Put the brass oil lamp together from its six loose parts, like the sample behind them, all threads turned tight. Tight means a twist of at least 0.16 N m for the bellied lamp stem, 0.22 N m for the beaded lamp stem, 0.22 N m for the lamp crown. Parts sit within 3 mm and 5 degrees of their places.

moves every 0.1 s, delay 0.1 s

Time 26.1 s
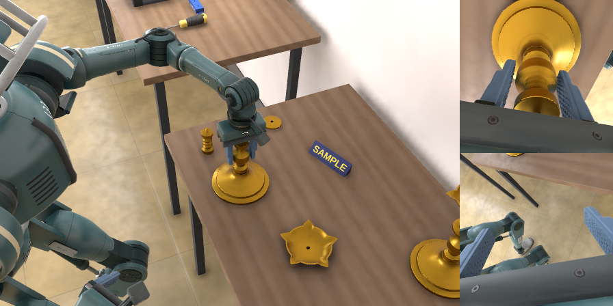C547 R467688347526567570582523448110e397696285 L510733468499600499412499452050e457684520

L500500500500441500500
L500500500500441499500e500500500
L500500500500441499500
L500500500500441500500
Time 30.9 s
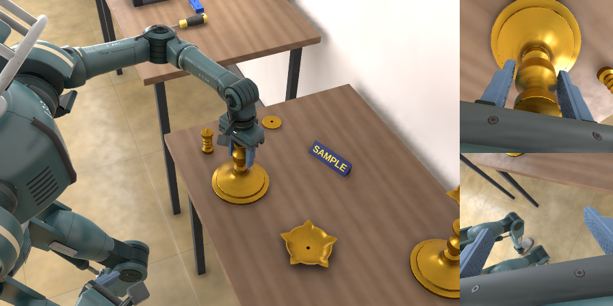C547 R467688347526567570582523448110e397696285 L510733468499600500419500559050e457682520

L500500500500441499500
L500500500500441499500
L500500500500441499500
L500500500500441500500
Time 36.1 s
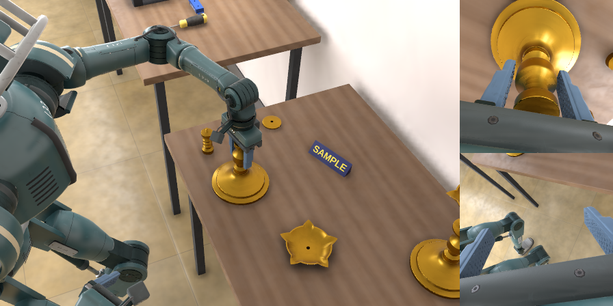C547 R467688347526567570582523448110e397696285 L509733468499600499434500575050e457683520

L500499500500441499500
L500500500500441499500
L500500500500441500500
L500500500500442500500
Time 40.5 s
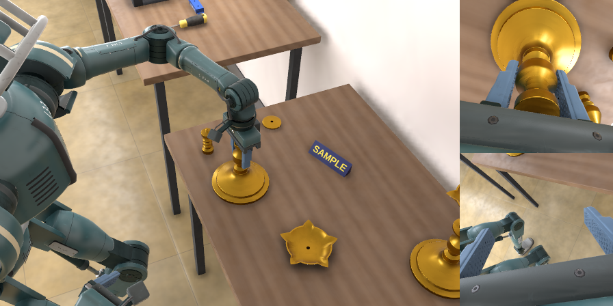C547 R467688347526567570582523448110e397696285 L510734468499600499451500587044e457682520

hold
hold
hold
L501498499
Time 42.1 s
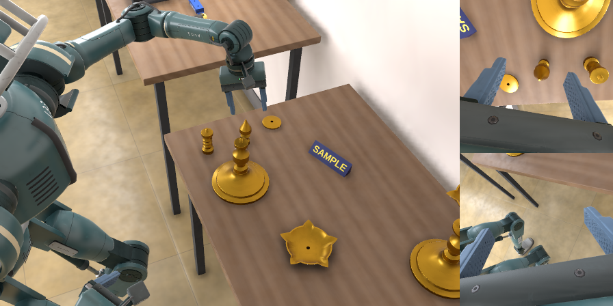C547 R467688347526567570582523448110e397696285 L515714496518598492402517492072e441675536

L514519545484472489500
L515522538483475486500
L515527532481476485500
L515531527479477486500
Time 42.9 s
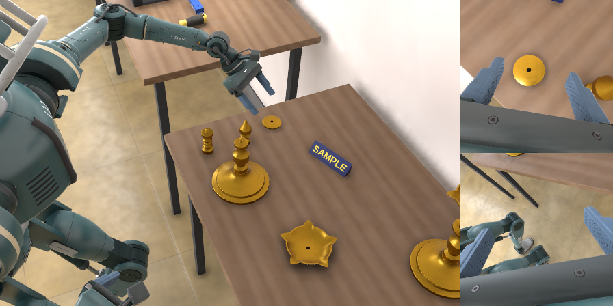C547 R467688347526567570582523448110e397696285 L528737527565571472447515416076e420683545

L508521498487491494500
L505513499491495496500e502509497
L502506499495498498500
L501502499499499499500
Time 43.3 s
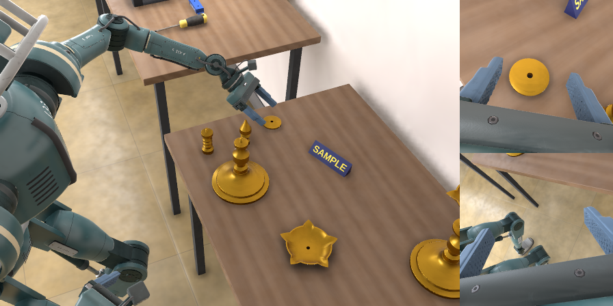C547 R467688347526567570582523448110e397696285 L532746527575558469462501408079e421689544

hold
hold
L503503500
L506507500500500500496
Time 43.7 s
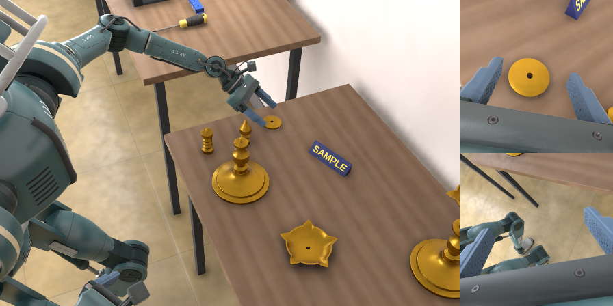C547 R467688347526567570582523448110e397696285 L532747527576557469463500407079e421689544

L507511500
L507513500500500500494
L506510500
L503506499
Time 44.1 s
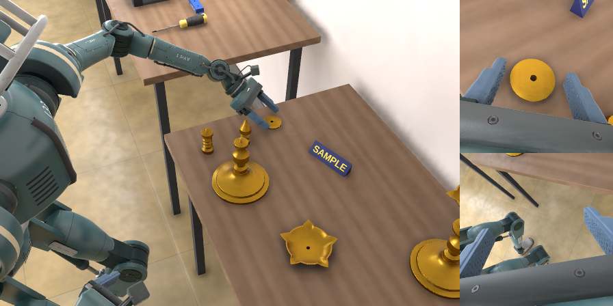C547 R467688347526567570582523448110e397696285 L535751527576557469463500407072e424693542

L501503499
hold
hold
L500500500500500500460
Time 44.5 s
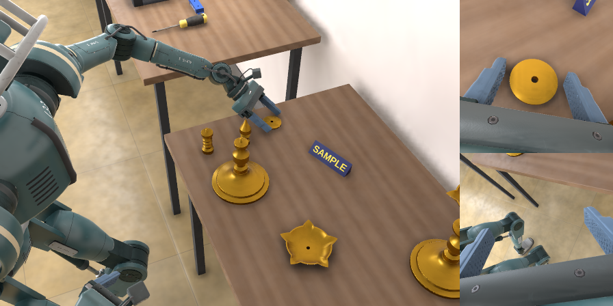C547 R467688347526567570582523448110e397696285 L536753527576557469463500407072e425695541

L500500500500500500460
L500500500500500500460
L500500500500500500460
L500500500500500500490
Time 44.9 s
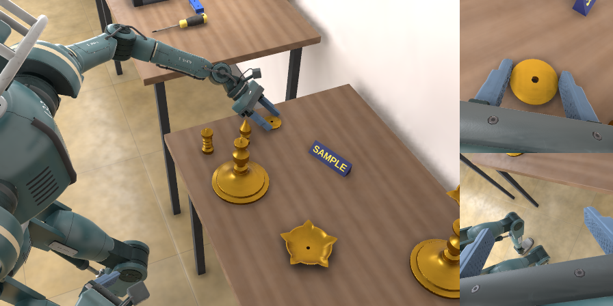C547 R467688347526567570582523448110e397696285 L536753527576557469463500407058e425695541

L500500500500500500490
L500500500500500500490
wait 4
L500493500
L500484500
L499471498500501500500
L498460495500503500500
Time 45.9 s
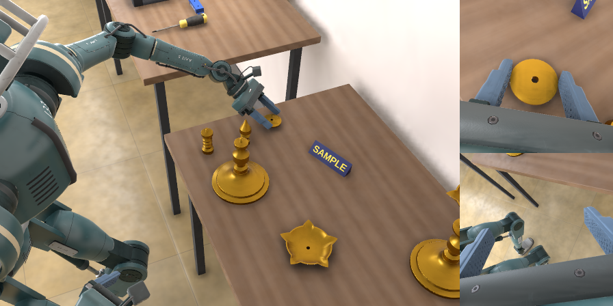C547 R467688347526567570582523448110e397696285 L536750527576557469463500407057e424693542

L495451488500503500500
L492447480500503500500
L488449471500503500500
L484455464500503500500
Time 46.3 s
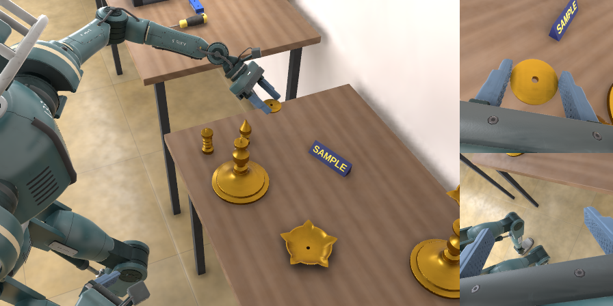C547 R467688347526567570582523448110e397696285 L534730522575557466459500409057e420683545

L481462457500503500500
L480468452500504500500
L479474449499504500500
L477479447499503499500
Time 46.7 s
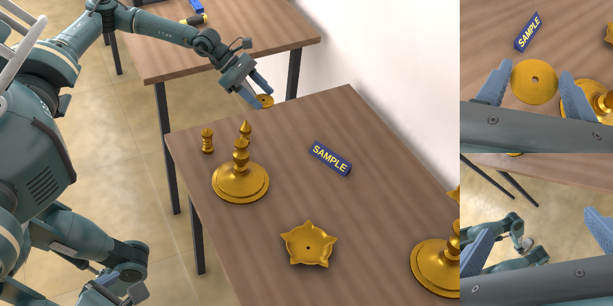C547 R467688347526567570582523448110e397696285 L526713503573558463454501411057e416677547

L476483446499503499500
L477487447499503500500
L480494454500503500500
L484501461500503500500
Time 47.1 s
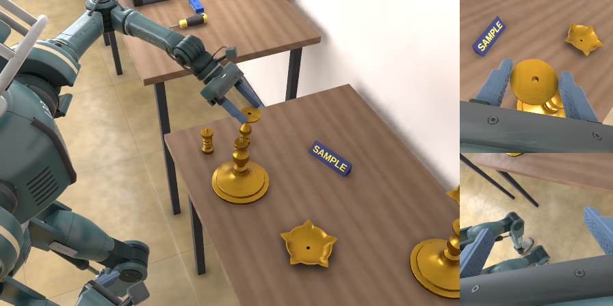C547 R467688347526567570582523448110e397696285 L516706480571558459450500413057e417676547

L489507474499502500500
L494510487
L497507495
L499502498500501500500
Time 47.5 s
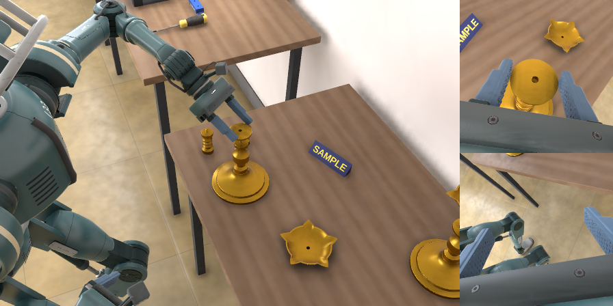C547 R467688347526567570582523448110e397696285 L511708468570557457448500415057e422679545

hold
hold
hold
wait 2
L501500501
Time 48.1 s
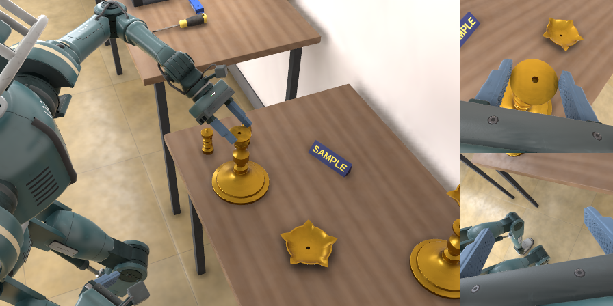C547 R467688347526567570582523448110e397696285 L511709467569557457447500415057e422679545

hold
hold
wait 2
L501501500
L502503500
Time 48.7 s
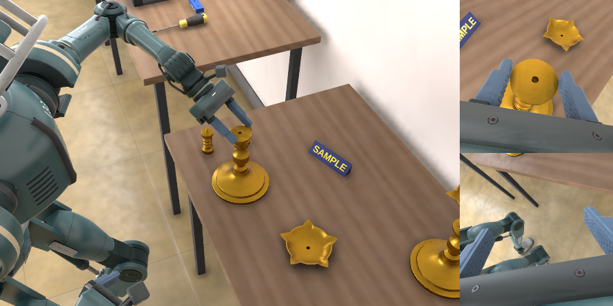C547 R467688347526567570582523448110e397696285 L511709467570557457447500415057e422680545

L502503500
L501503500
L500503500
L500503500e501496500
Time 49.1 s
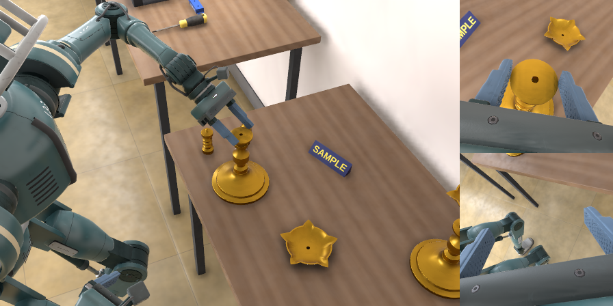C547 R467688347526567570582523448110e397696285 L512710467570557457447500415057e422680545

L500502500e501496500
L500502501
L500504500
L500505500
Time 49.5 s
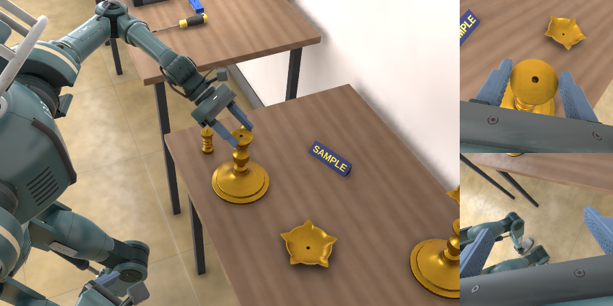C547 R467688347526567570582523448110e397696285 L512712467570557457447500415057e422679545

L500504500
L499504500
L499504500
L500504500
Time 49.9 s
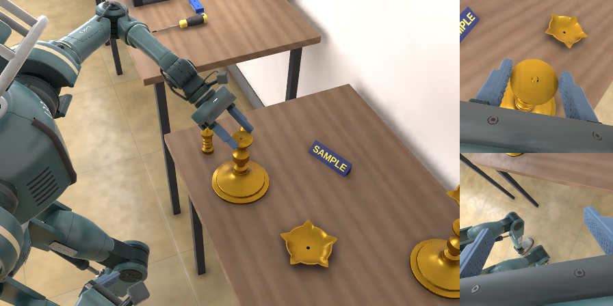C547 R467688347526567570582523448110e397696285 L512714467570557457447500415057e422680545

L500504500
hold
hold
L500501500500500500512
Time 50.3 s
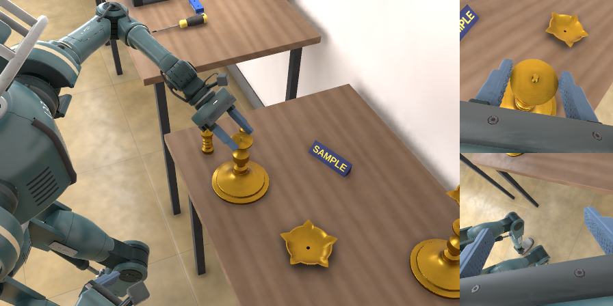C547 R467688347526567570582523448110e397696285 L512715467570557457447500415057e422680545

hold
hold
hold
L499499500
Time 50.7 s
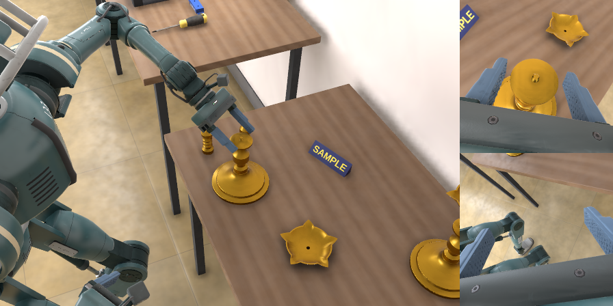C547 R467688347526567570582523448110e397696285 L512715467570557457447500415069e422680545

L495496502
L492493506500499501500
L488491510501498505500
L485491512503498510497
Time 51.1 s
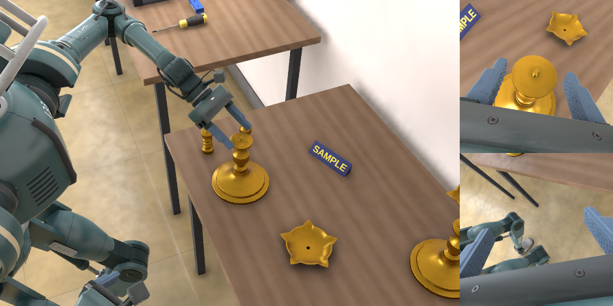C547 R467688347526567570582523448110e397696285 L509713469569558458448499415069e420679546

L483494515505496516500
L482497518507494521500
L482502521509493523500
L482505523509492524497
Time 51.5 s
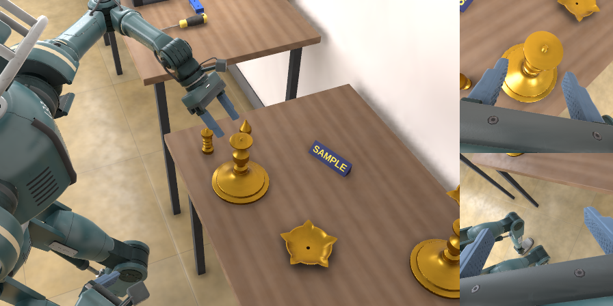C547 R467688347526567570582523448110e397696285 L501711476554577467455493411066e419676547

L483509523509491523500
L485513525510491522497
L484520530510488522500
L484527533509485521500
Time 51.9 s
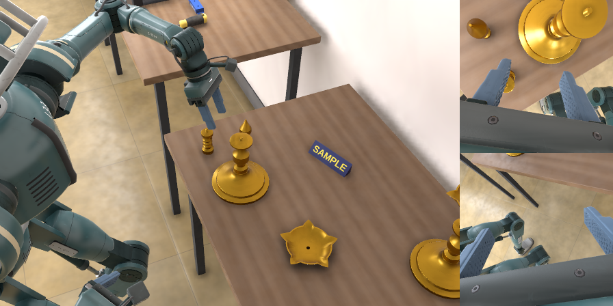C547 R467688347526567570582523448110e397696285 L494715486527595484470492405060e424675545

L486531528508485517500
L490530520507487513500
L494524512505490510500
L497516506504494506500
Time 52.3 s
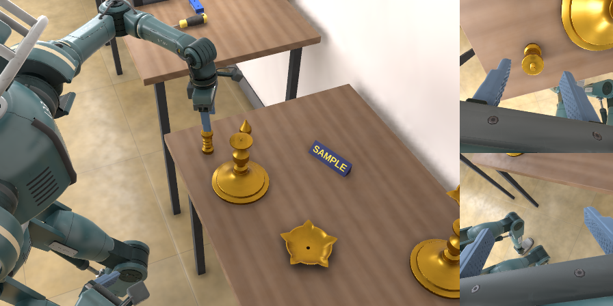C547 R467688347526567570582523448110e397696285 L488728497504600497492498400060e426677544

L499508502
L499502500501499501500
hold
hold
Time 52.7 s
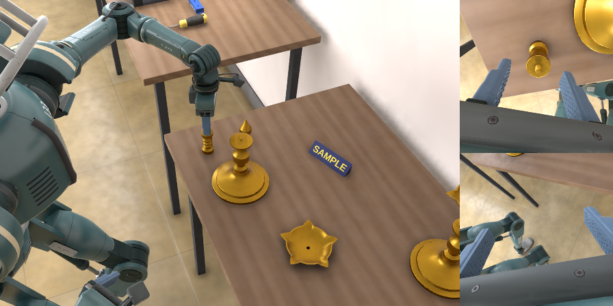C547 R467688347526567570582523448110e397696285 L487731498500600500496500400060e428679543

L500505499
L499511498500500500495
L498519498
L498526498499501499491
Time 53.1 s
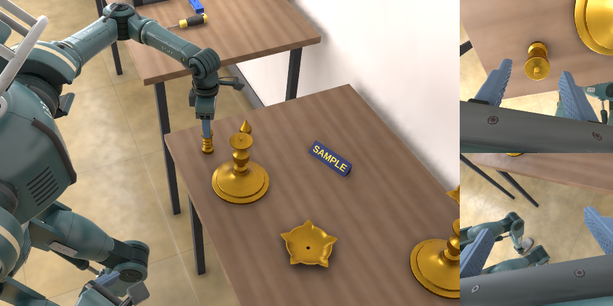C547 R467688347526567570582523448110e397696285 L487735498500600501496500400055e428679543

L498528498
L499525499500500500500
L500518499
L500510500
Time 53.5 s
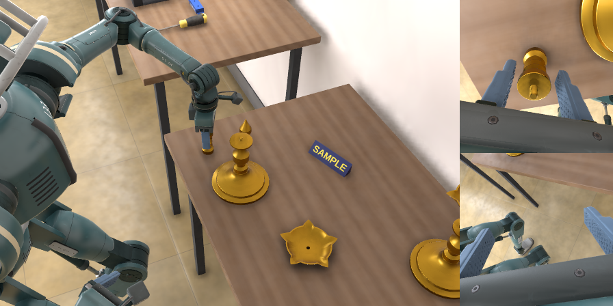C547 R467688347526567570582523448110e397696285 L487746497500600500495500400049e428683542

hold
L500501500500500500497
L500500500500500500460e501496500
L500500500500500500460
